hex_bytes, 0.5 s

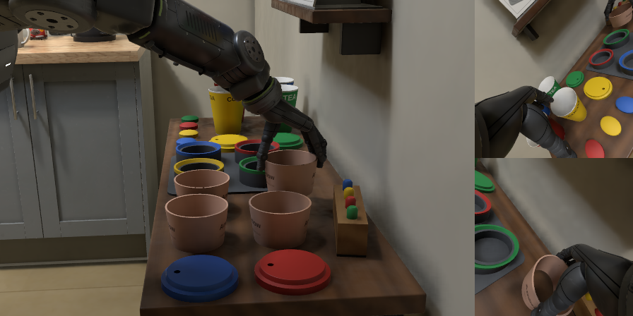R 82 294 908, 0 100 0, 94 0 33, 81, tips 13 -10 103, 18 88 104, 3 84 105, -11 82 102, -23 81 89. L -102 198 1404, 0 100 0, -98 0 18, 81, tips 13 10 103, 18 -89 104, 3 -90 105, -11 -90 102, -24 -88 86. Base. Camera 370, 0 30 95, 100 1 0

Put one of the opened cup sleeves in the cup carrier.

D3065D6D67F87F98082377F07F57FF8008008008008008007FF7F47FE800800800800800800800800800000800800800800800800800800800800800800800800800800800800
